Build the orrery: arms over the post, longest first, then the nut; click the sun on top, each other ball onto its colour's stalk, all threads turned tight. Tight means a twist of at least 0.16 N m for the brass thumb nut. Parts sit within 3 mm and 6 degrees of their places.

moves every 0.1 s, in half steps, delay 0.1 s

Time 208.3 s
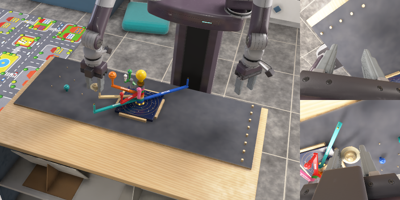C541 R457752554500600500409500540042e481647599 L606744550500600500414500450054e606624582

hold
hold
hold
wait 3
R498498504
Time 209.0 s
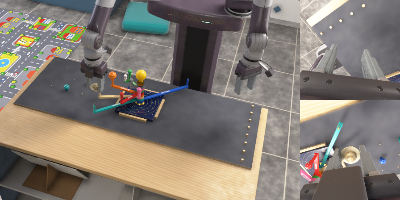C541 R457752555500600500409500540042e481647599 L606744550500600500414500449054e606624582

hold
hold
hold
R508502520
R516506536
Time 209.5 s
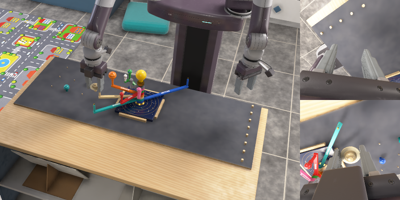C541 R457753555500600500409500540042e481646599 L606744550500600500414500450054e606624582

R516508536
R510510525
R505514513503500499500
R500516504
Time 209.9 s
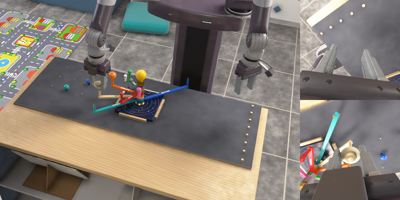C541 R459755561500600500408500540042e481645600 L606744550500600500414500449054e606624582

R500510500
R501508503
hold
hold
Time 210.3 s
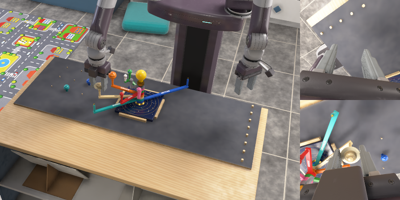C541 R459757562500600500408500540042e481646600 L606744549500600500414500450054e606624581

hold
hold
R499504502
R499508502
R501510503
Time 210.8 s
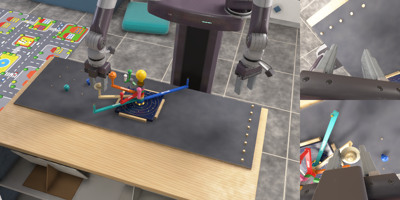C541 R459757561500600500408500540042e481647600 L606744550500600500414500450054e606624582

R501516503
hold
R501516503500500500500
hold
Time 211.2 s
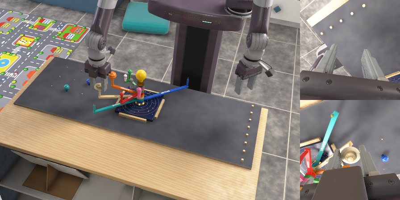C541 R459758561500600500409500540042e481647600 L606744550500600500414500450054e606624581

hold
hold
R499506502
R499500502500500500512
hold
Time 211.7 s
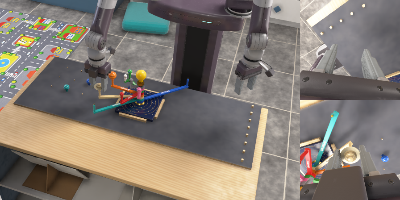C541 R459758561500600500409500540050e481647600 L606744550500600500414500450054e606624581

hold
hold
R503490504
R498470504500496500500
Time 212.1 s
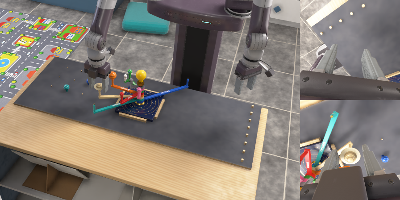C541 R459757561500600500408500540054e481646600 L606744550500600500414500449054e606624582

R490450506500492500496
R463450518500482500500
R434466533500476500500
R415494539500472500500
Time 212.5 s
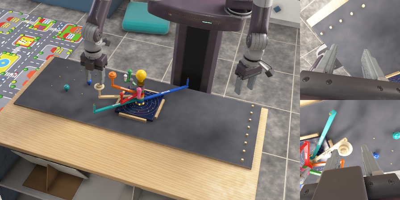C541 R452748565500600500404500529050e478640605 L606744550500600500414500450054e606624582

R411518542500472500495
R412532540500472500500
R414538541500470500500
R419548539501470503500
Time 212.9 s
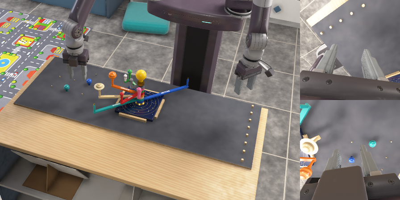C541 R432754573501600500400501508045e466648610 L606744550500600500414500449054e606624582

R428556534501474503496
R451556523499478502500
R474548512499484502500
R491528505499492502500
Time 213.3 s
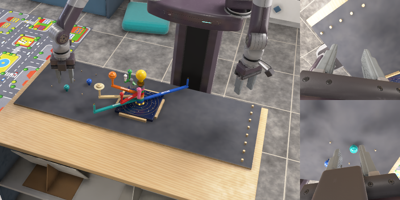C541 R421766579501600500400501491041e459661612 L606744550500600500414500449054e606624582

R499508502
hold
hold
hold
hold
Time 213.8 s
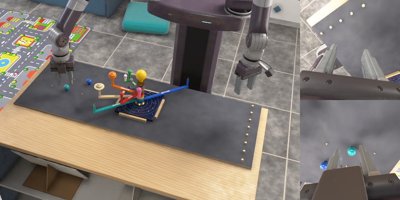C541 R421767579500600500400500490041e459662612 L606744550500600500414500450054e606624582

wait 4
R502512514
R501528527
R500540529
R499542521
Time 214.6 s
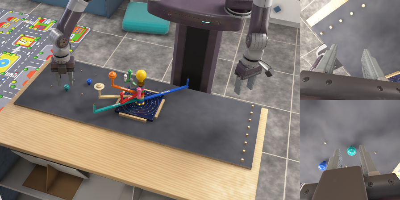C541 R421771582500600500400500490041e457665613 L606744550500600500414500450054e606624582

R501538512
R501528503
R502514501
hold
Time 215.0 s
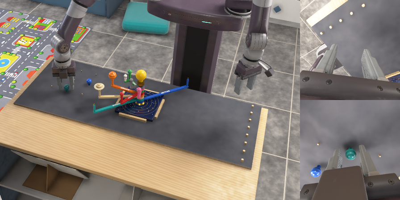C541 R420779584501600500400501490041e457671614 L606744550500600500414500449054e606624582

hold
R502498501499500502460
hold
hold
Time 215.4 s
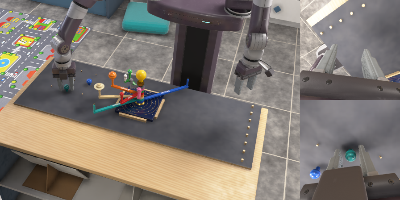C541 R420779584500600500400500490023e457670614 L606744550500600500414500450054e606624582

hold
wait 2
R504474497
R509450491
R529438467
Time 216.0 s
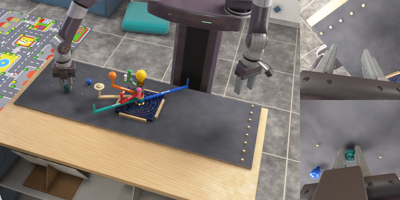C541 R420776583499600500400499490023e458666613 L606744550500600500414500450054e606624582

R547436443
R557442427
R561448423501498498500
R562454421
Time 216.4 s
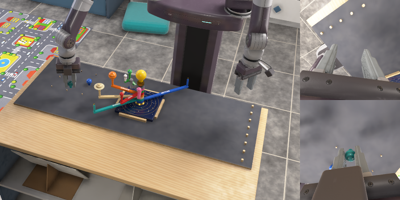C541 R431764570499600500400499490023e466657606 L606744550500600500414500449054e606624582

R563456419
R564460417
R566464416
R566472418
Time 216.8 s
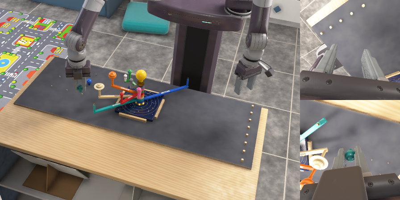C541 R444755552499600500401499490023e476656598 L606744550500600500414500450054e606624582

R563482419
R549504439
R531522462
R516518485
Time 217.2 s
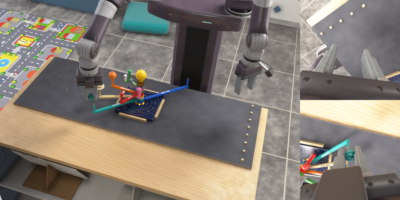C541 R456753537500600501401500490023e483664592 L606744549500600500414500450054e606624582

hold
hold
hold
hold
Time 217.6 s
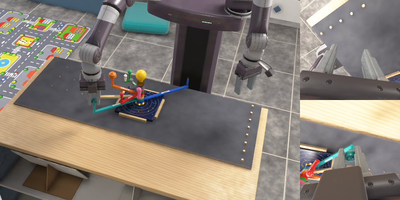C541 R457755536500600500401500490023e483665592 L606744550500600500414500450054e606624582

hold
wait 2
R498502514
R495506529
R494508526
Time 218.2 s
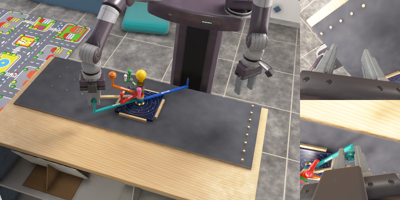C541 R457756538500600500401500490023e483663593 L606744550500600500414500450054e606624582

R499512517
R500514509
R500514504
R501508503
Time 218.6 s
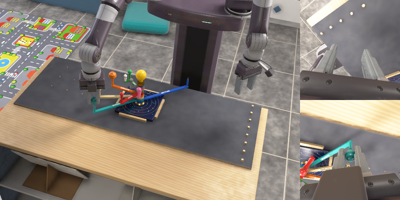C541 R456758541500600500401500489023e482663593 L606744550500600500414500450054e606624582

Re497504492
hold
hold
hold
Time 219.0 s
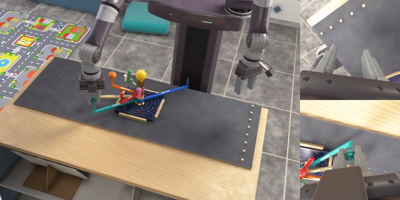C541 R456758541500600500401500489023e482663593 L606744550500600500414500450054e606624581

hold
R499502502
R500498500
R502498501
R504498502
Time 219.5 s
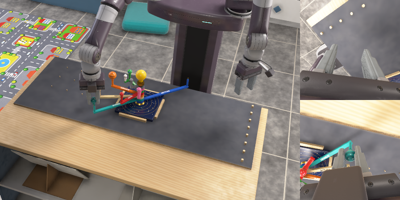C541 R456758540500600500401500489023e482663593 L606744549500600500414500450054e606624582

R504498506
hold
R497500505
hold
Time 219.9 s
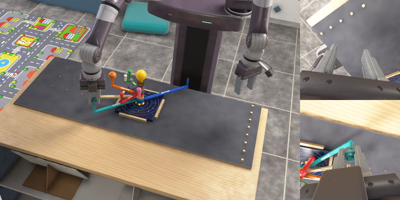C541 R456758541500600500401500489023e482662593 L606744550500600500414500449054e606624582

R496500503
R497500501
R496500498
hold
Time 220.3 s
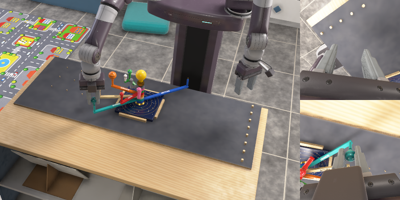C541 R456759541500600500401500489023e482663593 L606744550500600500414500449054e606624582

R499500497
R501500498
hold
R500502500
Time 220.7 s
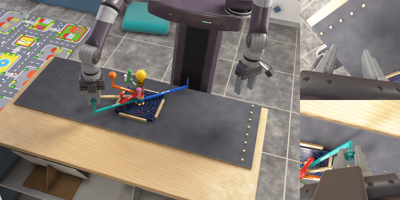C541 R456759541500600500401500490023e482664593 L606744550500600500414500450054e606624582

hold
R499502502
hold
hold
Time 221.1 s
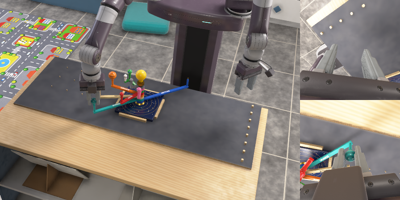C541 R456760541500600500401500490023e482664593 L606744550500600500414500450054e606624582

R500498500
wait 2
R500504500
R500508500
R500512500
R500516500
